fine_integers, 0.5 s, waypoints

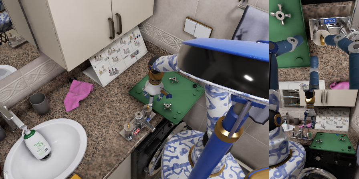R 397 148 129, 1 0 -100, 0 100 0, 46, tips 0 -31 146, 27 16 147, -27 16 147. Base. Camera -260 428 1071, 61 -17 -77, -26 -97 1
39672,14794,12863,-22,31355,60,4640,0,-3097,14641,2668,1576,14667,-2736,1590,14656,0,0,0

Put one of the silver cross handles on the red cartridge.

40452,6318,8961,3129,31212,69,2834,0,-2230,14453,1537,913,14371,-1646,927,14359,2,0,0
